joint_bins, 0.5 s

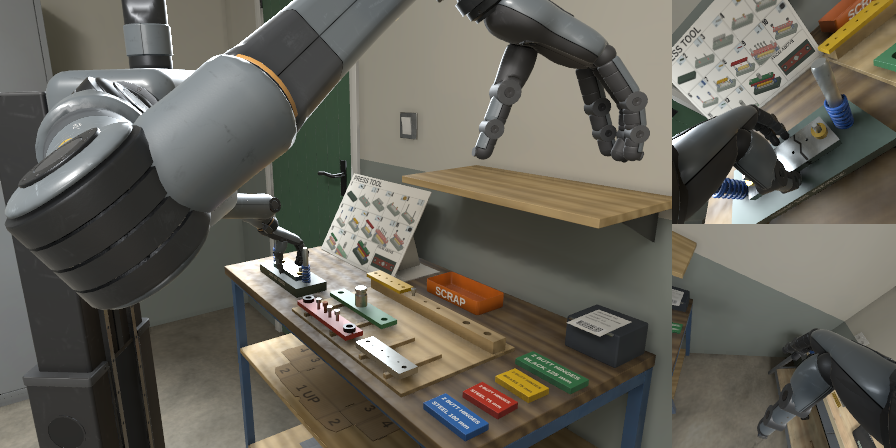R joints 45 72 -12 123 70 -98 48, 544 -266 528, 0 0 -100, 100 0 0, 96, tips 17 -13 122, 29 106 123, 6 107 125, -18 107 121. L joints -42 26 44 89 63 -43 -24, 108 704 47, 0 0 -100, -81 -59 0, 53, tips 17 -14 124, 27 -82 125, 6 -83 124, -16 -81 121. Torso joints 792. Base. Camera 390 -765 590, -9 96 -27, 100 9 -3

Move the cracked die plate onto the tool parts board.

128 128 128 128 128 128 128 255 128 128 128 128 128 128 128 128 128 128 128 128 129 128 128 127 128 129 127 77 129 115 125 127 137 127 128 132 128 128 132 128 128 128 128 128
